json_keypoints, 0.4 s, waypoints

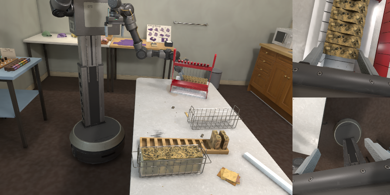R 313 45 494, 0 0 -100, 0 -100 0, 110. L 410 679 120, 36 30 -88, 64 -77 0, 78. Base. Camera 1668 -582 750, -74 51 -44, 54 84 7
{"right": {"points": [312.8, 45.0, 614.0, 312.7, 110.0, 494.0, 312.9, -20.0, 494.0]}, "left": {"points": [366.3, 643.2, 225.6, 441.0, 641.2, 119.8, 378.8, 716.5, 119.5]}, "base": [0.0, 0.0, 0.000]}

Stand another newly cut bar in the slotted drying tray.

{"right": {"points": [312.6, 44.6, 614.0, 312.6, 109.6, 494.0, 312.8, -20.4, 494.0]}, "left": {"points": [354.7, 631.5, 296.6, 425.7, 634.6, 190.8, 370.7, 700.2, 190.5]}, "base": [-0.2, 0.0, 0.000]}
